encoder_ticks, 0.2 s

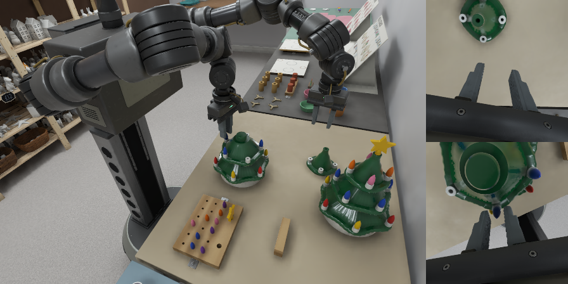R joints 111 -7 -104 107 -68 15 34, 397 43 973, 0 0 -100, -16 -99 0, 21. L joints 108 14 -130 63 -65 31 -135, 658 243 960, 0 1 -100, -100 9 0, 38. Torso joints 719. Base. Camera 723 -514 1460, -44 64 -63, 86 51 -8
3314,1969,865,3268,1277,2224,2435,21,3280,2205,566,2768,1307,2402,511,38,719,0,0,2048

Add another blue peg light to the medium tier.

3354,2031,893,3308,1257,2263,2445,21,3280,2203,566,2766,1306,2402,511,38,719,0,0,2048
